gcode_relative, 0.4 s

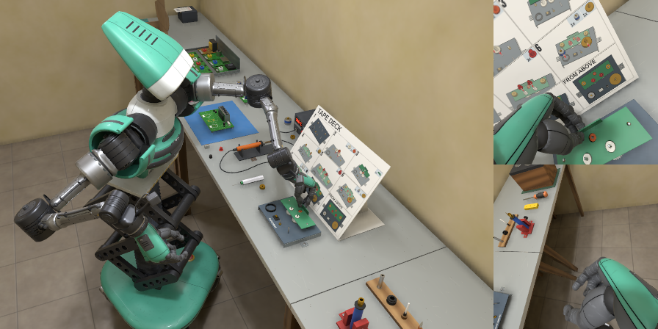R 362 -421 201, 31 73 -61, 54 -66 -52, 15, tips 15 26 124, 15 68 125, 7 44 74, -10 41 66, -22 39 59. L 597 22 53, -2 -11 -99, -72 -69 9, 0, tips 15 -41 124, 24 -54 125, 7 -54 125, -10 -43 56, -22 -41 51. Base. Camera 782 -1163 1096, -25 76 -60, 95 32 2

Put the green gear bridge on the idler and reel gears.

T1 G91 G1 X0.0 Y0.0 Z0.0 A0.0 B0.0 C0.0 S15.5
T2 G91 G1 X0.1 Y-0.2 Z-3.5
